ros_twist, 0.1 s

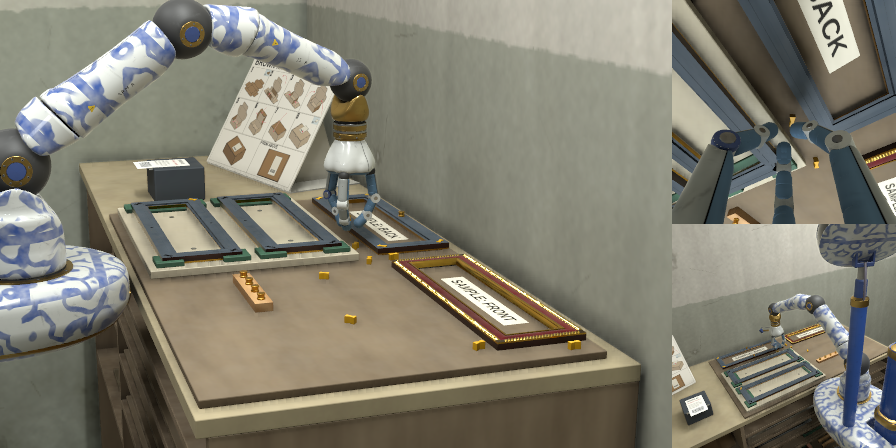R 633 88 64, -1 0 -100, 47 -88 -1, 17, tips 0 -17 147, 14 8 147, -14 8 147. Base. Camera 28 -1766 554, 29 92 -25, 95 -30 0

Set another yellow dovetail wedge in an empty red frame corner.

twist: {linear: {x: 0.000, y: -0.011, z: -0.047}, angular: {x: 0.02, y: 0.06, z: -0.04}}
gripper: {position: 0.017}
thumb: {thumb_x: 0.000, thumb_y: 0.000, thumb_z: 0.000}
index: {index_x: 0.000, index_y: 0.000, index_z: 0.000}
middle: {middle_x: 0.000, middle_y: 0.000, middle_z: 0.000}
cmd_vel: {linear: {x: 0.000, y: 0.000}, angular: {z: 0.00}}
